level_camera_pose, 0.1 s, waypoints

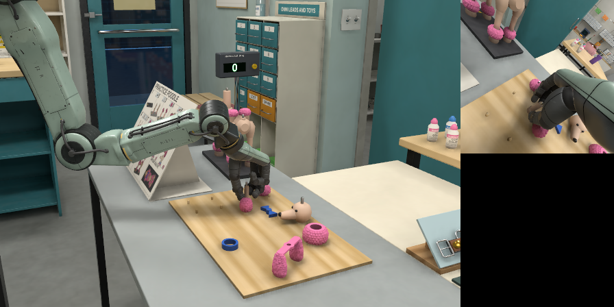R 46 505 1183, 0 100 -1, 78 0 63, 21, tips 20 36 148, 30 76 150, 8 76 150, -13 48 79. Camera 1327, 0 32 95, 100 0 0
R512626546500600499578500563021t500500500i500500500m500500500r500500500

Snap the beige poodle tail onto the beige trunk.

R512626546500600500578500563013t500504500i500496500m500495500
